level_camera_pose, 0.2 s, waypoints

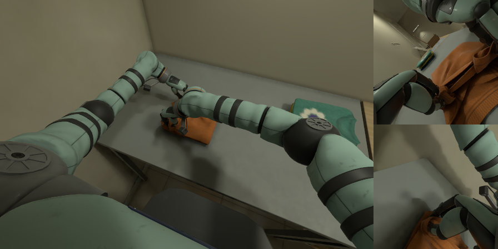R -82 553 342, 0 100 0, -88 0 47, 5, tips 13 32 104, 18 49 105, 3 49 105. L -28 553 473, 26 96 -9, -91 28 30, 4, tips 13 -32 104, 18 -50 106, 3 -48 105. Base. Head 22 53. Camera 589, -3 85 53, 100 3 0
R480638336500600500412500547005t500500500i500500500m500500500 L493638368526596491409528530004t500500500i500500500m500500500 B500500500 E500500

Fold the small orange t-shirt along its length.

R479638336500600499412500548018t500490501i500507501m500507501 L492638368526596491409528530018t499512500i500494499m500491500
